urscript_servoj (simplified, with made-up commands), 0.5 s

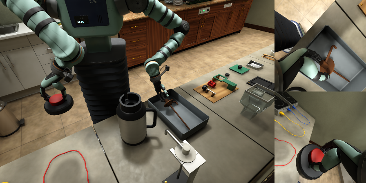R joints 114 18 -125 85 -97 94 -49, 448 -92 1088, 0 -1 -100, 7 -100 1, 44, tips 19 11 104, 15 69 105, 2 66 104. L joints -9 62 -50 120 22 -79 -63, 242 380 864, 78 46 -43, 40 17 90, 45, tips 12 -11 105, 17 -70 105, 4 -68 105. Torso joints 412. Base. Camera 890 205 1453, -78 1 -63, 5 100 -5
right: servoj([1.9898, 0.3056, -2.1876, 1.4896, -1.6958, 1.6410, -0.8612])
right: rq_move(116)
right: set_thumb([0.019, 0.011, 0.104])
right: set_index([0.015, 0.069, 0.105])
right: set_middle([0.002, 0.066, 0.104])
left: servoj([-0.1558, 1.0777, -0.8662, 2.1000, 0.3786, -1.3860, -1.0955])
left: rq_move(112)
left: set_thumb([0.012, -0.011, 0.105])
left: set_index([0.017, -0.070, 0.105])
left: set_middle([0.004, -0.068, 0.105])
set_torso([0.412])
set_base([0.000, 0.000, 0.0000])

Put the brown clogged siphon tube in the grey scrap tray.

right: servoj([1.9899, 0.3052, -2.1877, 1.4881, -1.6954, 1.6416, -0.8628])
right: rq_move(163)
right: set_thumb([0.018, 0.055, 0.087])
right: set_index([0.017, 0.040, 0.097])
right: set_middle([0.004, 0.050, 0.100])
left: servoj([-0.2093, 1.1591, -0.7982, 2.3104, 0.4815, -1.5423, -1.0330])
left: rq_move(64)
left: set_thumb([0.013, -0.003, 0.104])
left: set_index([0.017, -0.076, 0.105])
left: set_middle([0.004, -0.075, 0.105])
set_base([0.000, 0.000, 0.0001])
